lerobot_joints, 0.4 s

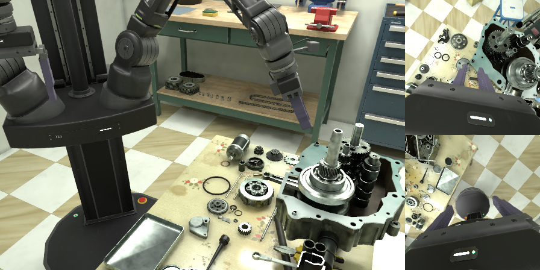R joints -42 4 -11 106 -17 81 34, 391 -91 1120, 0 0 -100, 0 -100 0, 110. L joints 42 10 15 102 -50 45 -117, 475 559 995, 20 40 -90, 89 -45 0, 30. Torso joints 556. Camera 1110 82 1421, -81 25 -53, 31 95 -1
{"right_j1.pos": -41.6, "right_j2.pos": 3.8, "right_j3.pos": -11.3, "right_j4.pos": 106.1, "right_j5.pos": -16.7, "right_j6.pos": 81.1, "right_j7.pos": 34.4, "right_grip.pos": 100, "left_j1.pos": 42.2, "left_j2.pos": 9.8, "left_j3.pos": 15.0, "left_j4.pos": 102.3, "left_j5.pos": -50.3, "left_j6.pos": 44.7, "left_j7.pos": -117.4, "left_grip.pos": 28, "t1.pos": 555.7}

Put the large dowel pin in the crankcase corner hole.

{"right_j1.pos": -41.5, "right_j2.pos": 3.9, "right_j3.pos": -11.3, "right_j4.pos": 106.1, "right_j5.pos": -16.7, "right_j6.pos": 81.0, "right_j7.pos": 34.3, "right_grip.pos": 100, "left_j1.pos": 39.3, "left_j2.pos": 1.1, "left_j3.pos": 16.7, "left_j4.pos": 111.9, "left_j5.pos": -48.9, "left_j6.pos": 46.8, "left_j7.pos": -113.2, "left_grip.pos": 37, "t1.pos": 555.7}
